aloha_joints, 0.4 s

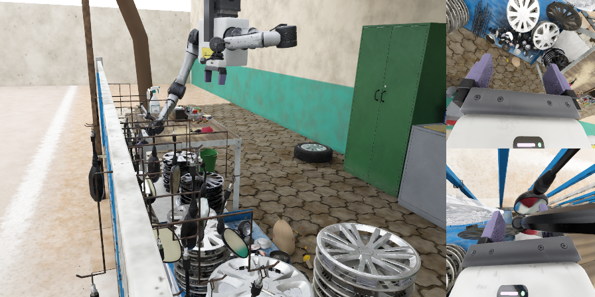R joints 17 13 -50 51 -38 -52 76, 498 -243 935, 64 -43 -64, -21 -89 40, 62. L joints 16 93 -24 136 83 -79 -127, 328 398 1396, 8 -2 -100, 11 -99 3, 94. Torso joints 742. Base. Camera 1296 1820 1584, -56 -77 -30, -81 58 2
[0.286, 1.617, -0.427, 2.376, 1.454, -1.373, -2.225, 1.00, 0.295, 0.221, -0.873, 0.897, -0.660, -0.916, 1.320, 0.66, 0.742, 0.000, 0.000, 0.000]

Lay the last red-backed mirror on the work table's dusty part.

[0.286, 1.617, -0.427, 2.376, 1.455, -1.373, -2.225, 1.00, 0.295, 0.222, -0.873, 0.899, -0.660, -0.916, 1.320, 0.24, 0.742, 0.000, 0.000, 0.000]
